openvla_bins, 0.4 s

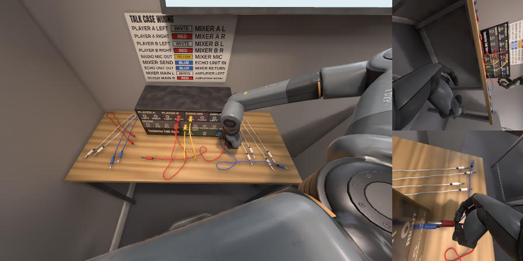R 146 50 651, -35 25 90, 77 62 13, 0, tips 16 33 108, 24 48 109, 6 44 68, -13 42 60. L -150 497 504, 86 -49 14, 33 34 -88, 12, tips 17 -26 108, 26 -66 109, 6 -44 75, -13 -40 66. Base. Head -16 52. Camera 1439, 0 -61 -79

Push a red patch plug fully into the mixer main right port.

126 129 132 123 131 135 0 128 130 127 128 127 127 128 128 127 128 128 127 128 128 128 128 128 128 33 128 128 128 128 128 128 128 128 128 128 128 128 128 128 128 128 128
